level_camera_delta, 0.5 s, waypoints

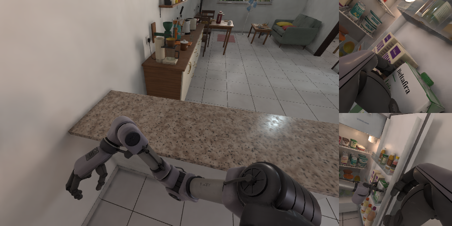R -257 469 130, -16 87 -47, -77 -41 -49, 36, tips 15 21 125, 23 73 125, 5 72 125, -11 40 66, -27 38 59. L -626 748 -248, -97 11 22, 22 2 98, 96, tips 15 11 123, 26 -102 126, 5 -104 125, -16 -104 122, -39 -99 105. Base. Camera 1517, 0 70 72, 100 0 0

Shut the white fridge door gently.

R501500500500500500499t500500500i500500500m500500500r500500500l500500500 L582497476t500500500i500498499m500501500r500500500l500498499 B500500500
